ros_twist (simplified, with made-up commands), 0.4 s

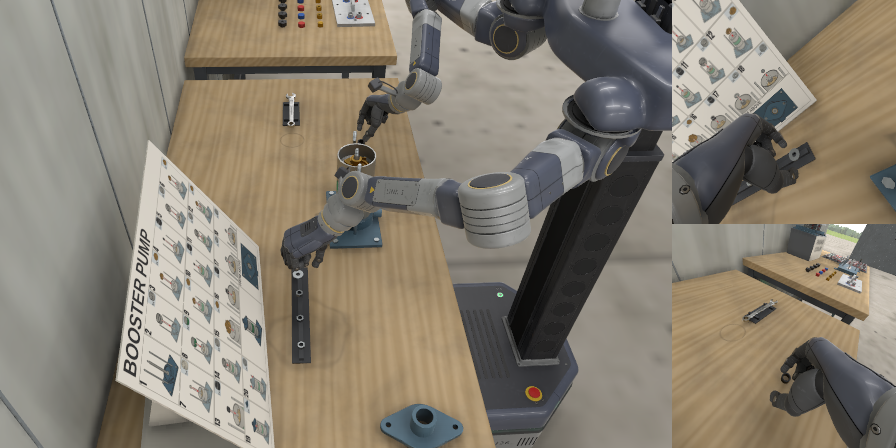R 413 -258 72, 38 10 -92, 23 -97 -1, 19, tips 15 23 125, 15 70 125, 6 44 74, -10 40 66, -21 39 60. L 583 179 52, 0 -1 -100, -100 -2 0, 21, tips 15 -22 125, 15 -72 126, 6 -43 74, -10 -40 66, -22 -39 60. Base. Camera 588 984 959, -6 -71 -70, -100 7 2

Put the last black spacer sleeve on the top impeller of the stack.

right_twist: {linear: {x: -0.012, y: -0.066, z: -0.054}, angular: {x: -0.01, y: 0.00, z: -0.13}}
right_gripper: {position: 0.019}
right_thumb: {thumb_x: 0.000, thumb_y: 0.000, thumb_z: 0.000}
right_index: {index_x: 0.000, index_y: 0.000, index_z: 0.000}
right_middle: {middle_x: 0.000, middle_y: 0.000, middle_z: 0.000}
right_ring: {ring_x: 0.000, ring_y: 0.000, ring_z: 0.000}
right_little: {little_x: 0.000, little_y: 0.000, little_z: 0.000}
left_twist: {linear: {x: -0.001, y: -0.001, z: 0.001}, angular: {x: 0.00, y: 0.00, z: 0.00}}
left_gripper: {position: 0.021}
left_thumb: {thumb_x: 0.000, thumb_y: 0.000, thumb_z: 0.000}
left_index: {index_x: 0.000, index_y: 0.000, index_z: 0.000}
left_middle: {middle_x: 0.000, middle_y: 0.000, middle_z: 0.000}
left_ring: {ring_x: 0.000, ring_y: 0.000, ring_z: 0.000}
left_little: {little_x: 0.000, little_y: 0.000, little_z: 0.000}
cmd_vel: {linear: {x: 0.000, y: 0.000}, angular: {z: 0.000}}
